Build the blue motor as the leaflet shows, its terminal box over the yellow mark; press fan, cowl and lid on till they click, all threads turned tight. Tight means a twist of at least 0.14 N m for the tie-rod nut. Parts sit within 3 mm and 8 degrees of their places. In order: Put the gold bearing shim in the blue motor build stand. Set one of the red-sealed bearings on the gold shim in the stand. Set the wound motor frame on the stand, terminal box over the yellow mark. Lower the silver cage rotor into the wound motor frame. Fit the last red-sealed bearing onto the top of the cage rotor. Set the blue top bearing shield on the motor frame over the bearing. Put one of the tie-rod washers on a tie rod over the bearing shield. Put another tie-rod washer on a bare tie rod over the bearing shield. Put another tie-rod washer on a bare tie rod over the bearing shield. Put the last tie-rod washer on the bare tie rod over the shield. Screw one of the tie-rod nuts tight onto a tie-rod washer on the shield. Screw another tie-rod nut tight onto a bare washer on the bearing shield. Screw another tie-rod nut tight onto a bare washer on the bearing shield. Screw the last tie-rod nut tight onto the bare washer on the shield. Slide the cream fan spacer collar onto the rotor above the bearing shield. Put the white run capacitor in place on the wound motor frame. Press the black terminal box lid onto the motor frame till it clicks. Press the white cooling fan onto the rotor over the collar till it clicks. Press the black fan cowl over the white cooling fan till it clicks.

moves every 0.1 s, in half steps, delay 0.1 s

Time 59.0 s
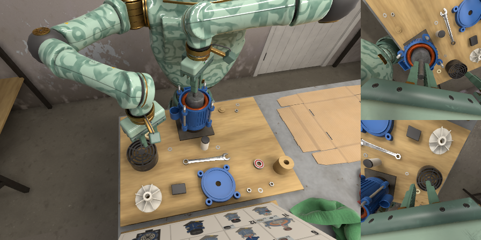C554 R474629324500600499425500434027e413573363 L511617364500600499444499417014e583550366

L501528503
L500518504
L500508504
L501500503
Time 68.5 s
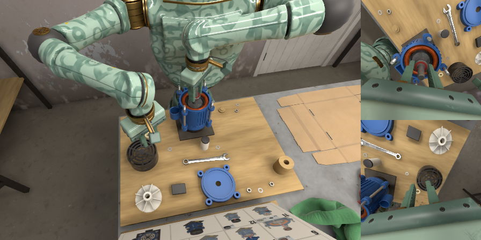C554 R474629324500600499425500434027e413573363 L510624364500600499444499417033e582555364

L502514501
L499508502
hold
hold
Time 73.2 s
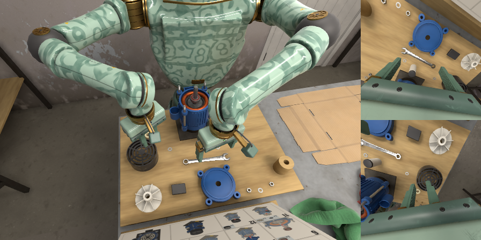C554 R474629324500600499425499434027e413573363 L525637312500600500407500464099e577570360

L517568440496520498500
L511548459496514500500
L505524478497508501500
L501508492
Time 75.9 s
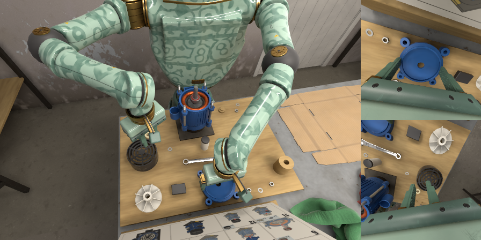C554 R474629324500600499425499434027e413573363 L528658301500600499403500477098e567586360

L498452504
L497418512
L494396524
L491386537
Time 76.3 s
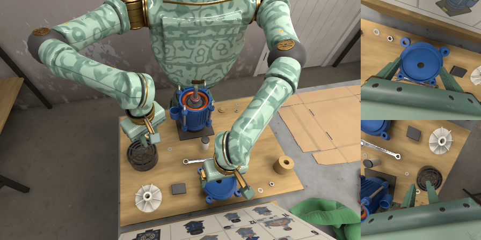C554 R474629324500600499425500434027e413573363 L527646302500600499403500478098e572575359

L485388550
L480392563
L477398575
L476408583502502501500
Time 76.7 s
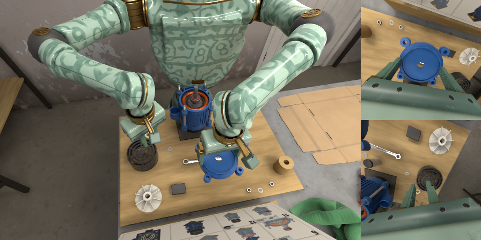C554 R474629324500600499425500434027e413573363 L524623314500600498403500478098e579558362

L474416591
L471424599
L470434600500502500500
L470448600
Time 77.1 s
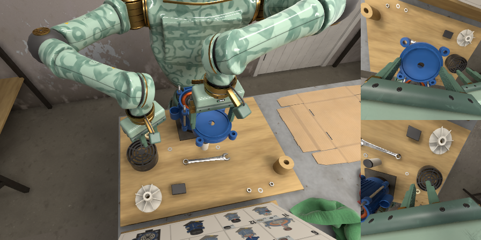C554 R474629324500600499425500434027e413573363 L518607334500600498402500479098e583546368

L473464595503502499500
L480488572
L487506545
L493508521
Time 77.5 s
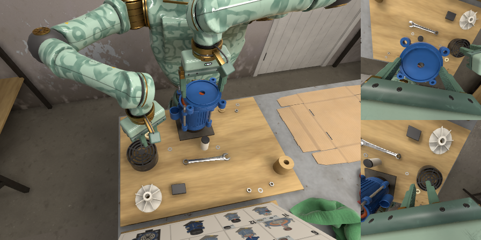C554 R474629324500600499425500434027e413573363 L513602352501600499402501480098e583542369

L499502508
hold
hold
L499498502
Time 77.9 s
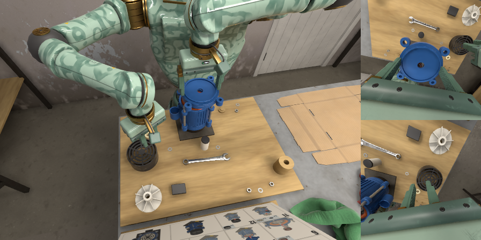C554 R474629324500600499425500434027e413573363 L513603353501600499402500480098e583542369

hold
hold
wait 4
L497496523
L492496544497502501500
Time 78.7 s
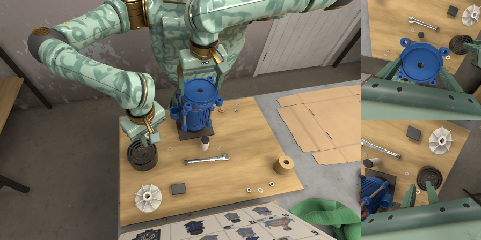C554 R474629324500600499425500434027e413573363 L513603353501600499402500480098e583542369

L490498554
L491502553
L492516534500500500500
L497530512
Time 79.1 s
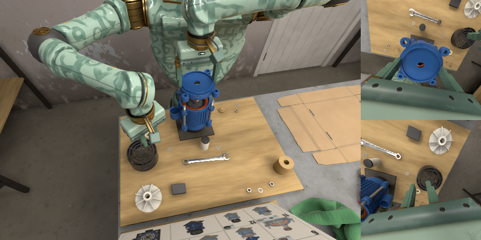C554 R474629324500600499425500434027e413573363 L510604364500600498402500481098e582542369

L501528503
L501518503
L501520503
L499528502
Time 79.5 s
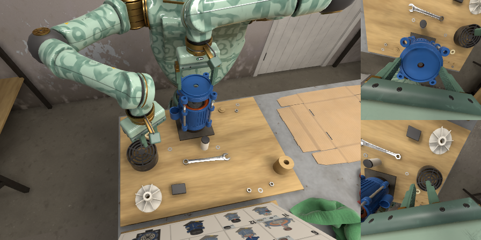C554 R474629324500600499425500434027e413573363 L510610364500600498402500481098e582545368

L500524500
L500516500
L499514502
L501512503
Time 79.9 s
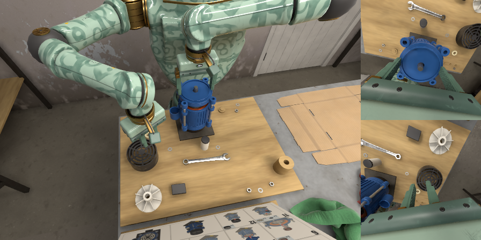C554 R474629324500600499425500434027e413573363 L510616364500600498402500481098e582548366

L501506503
hold
hold
hold
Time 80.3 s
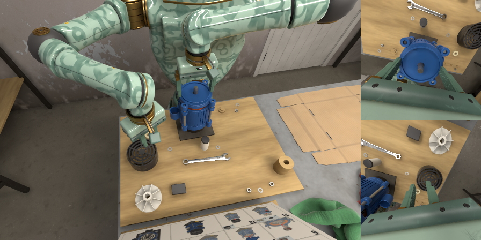C554 R474629324500600499425500434027e413573363 L510617364500600498402500481098e582548366

L499510502
L500522500
L502522501
L501514503
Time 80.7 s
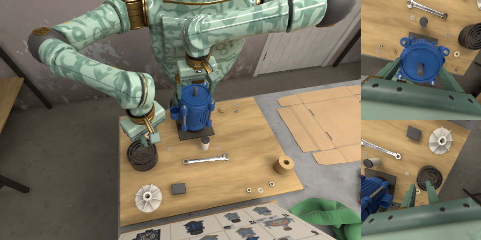C554 R474629324500600499425500434027e413573363 L510621364500600498402500481098e581550365

L501508503
hold
hold
L501510503500500500510
L501510503500500500509
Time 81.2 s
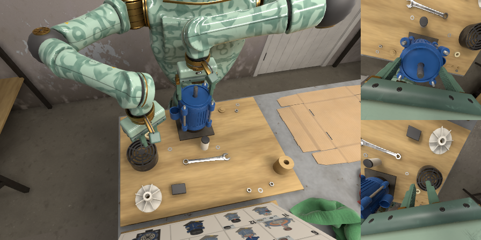C554 R474629324500600499425500434027e413573363 L510621364500600498402500481099e581550365

hold
hold
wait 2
L501486503
L505464498500498500494
